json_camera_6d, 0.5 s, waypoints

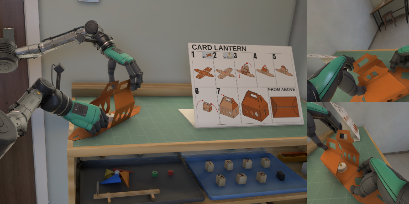R -185 69 942, 2 50 87, 99 9 -8, 32, tips 15 14 125, 15 80 126, 6 44 74, -10 40 66, -21 39 60. L -100 -52 1007, 9 97 21, -88 -2 47, 62, tips 15 -8 124, 21 -84 125, 4 -86 125, -12 -89 122, -27 -91 108. Base. Camera 374, 6 -95 -30
{"right": {"position": [-0.185, 0.069, 0.942], "rotation": [0.114, -0.864, 0.491, 0.993, 0.087, -0.077], "gripper": 0.032, "thumb": [0.015, 0.014, 0.125], "index": [0.015, 0.080, 0.126], "middle": [0.006, 0.044, 0.074], "ring": [-0.010, 0.040, 0.066], "little": [-0.021, 0.039, 0.060]}, "left": {"position": [-0.100, -0.052, 1.007], "rotation": [-0.466, 0.227, -0.855, -0.880, -0.021, 0.475], "gripper": 0.062, "thumb": [0.015, -0.008, 0.124], "index": [0.021, -0.084, 0.125], "middle": [0.004, -0.086, 0.125], "ring": [-0.012, -0.089, 0.122], "little": [-0.027, -0.091, 0.108]}, "base": [0.000, 0.000, 0.000]}

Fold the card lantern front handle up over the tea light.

{"right": {"position": [-0.186, 0.075, 0.944], "rotation": [0.114, -0.860, 0.497, 0.993, 0.087, -0.078], "gripper": 0.032, "thumb": [0.011, 0.015, 0.124], "index": [0.014, 0.080, 0.125], "middle": [0.006, 0.044, 0.074], "ring": [-0.010, 0.040, 0.065], "little": [-0.021, 0.039, 0.060]}, "left": {"position": [-0.106, -0.052, 1.012], "rotation": [-0.466, 0.226, -0.855, -0.880, -0.021, 0.474], "gripper": 0.046, "thumb": [0.015, -0.016, 0.124], "index": [0.021, -0.074, 0.125], "middle": [0.004, -0.077, 0.125], "ring": [-0.012, -0.079, 0.122], "little": [-0.028, -0.085, 0.109]}, "base": [0.000, 0.000, 0.000]}
